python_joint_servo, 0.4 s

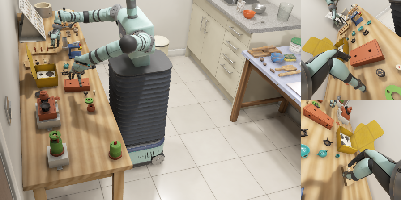R joints 52 57 -28 107 100 -88 25, 516 -183 120, -1 0 -100, 66 76 0, 10, tips 13 23 105, 13 55 106, 5 36 62. L joints -60 136 50 105 161 -38 -54, 450 251 105, -1 0 -100, -37 93 0, 81, tips 13 10 103, 18 -89 104, 3 -90 105. Torso joints 233. Base. Camera 628 1870 1164, -30 -75 -59, -94 33 7
right.servo_j([0.902, 0.988, -0.496, 1.875, 1.752, -1.531, 0.442])
right.gripper.move(0.010)
right.move_thumb(0.013, 0.023, 0.105)
right.move_index(0.013, 0.055, 0.106)
right.move_middle(0.005, 0.036, 0.062)
left.servo_j([-1.041, 2.369, 0.870, 1.825, 2.806, -0.664, -0.947])
left.gripper.move(0.081)
left.move_thumb(0.013, 0.010, 0.103)
left.move_index(0.018, -0.089, 0.104)
left.move_middle(0.003, -0.090, 0.105)
torso.move(0.233)
base.move(0.000, 0.000, 0.000)

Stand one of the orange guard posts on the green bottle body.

right.servo_j([0.816, 1.035, -0.393, 1.609, 1.885, -1.509, 0.038])
right.move_middle(0.005, 0.037, 0.062)
left.servo_j([-1.043, 2.370, 0.870, 1.824, 2.806, -0.664, -0.947])
